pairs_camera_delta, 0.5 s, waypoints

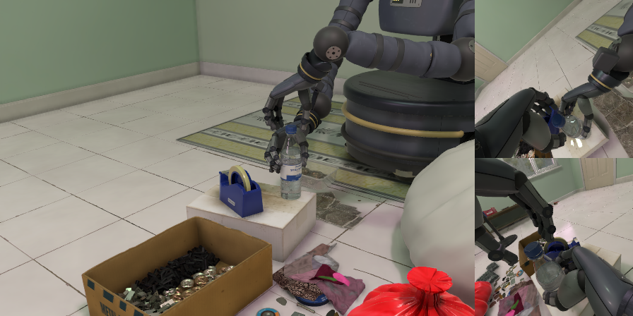R 129 10 1187, 8 79 -60, -100 6 -5, 43, tips 13 17 124, 21 74 125, 4 76 125, -12 74 122, -28 89 109. L 126 -79 1153, 4 93 35, 80 18 -57, 48, tips 15 -16 124, 21 -78 125, 4 -78 125, -13 -79 122, -28 -81 109. Camera 622, -4 -93 -36

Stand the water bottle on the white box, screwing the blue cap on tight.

R: position x=+0 y=+2 z=+3 rotation rx=+0.1 ry=-0.1 rz=+0.3 grip=+4 thumb thumb_x=+0 thumb_y=-2 thumb_z=+0 index index_x=+0 index_y=+3 index_z=+0 middle middle_x=+0 middle_y=+3 middle_z=+0 ring ring_x=+0 ring_y=+3 ring_z=+0 little little_x=+0 little_y=+2 little_z=-1 | L: position x=-29 y=-23 z=-22 rotation rx=+4.1 ry=-13.2 rz=-5.8 grip=+37 thumb thumb_x=+0 thumb_y=+19 thumb_z=+0 index index_x=+0 index_y=-18 index_z=+0 middle middle_x=+0 middle_y=-18 middle_z=+0 ring ring_x=+0 ring_y=-19 ring_z=+0 little little_x=+0 little_y=-15 little_z=-2
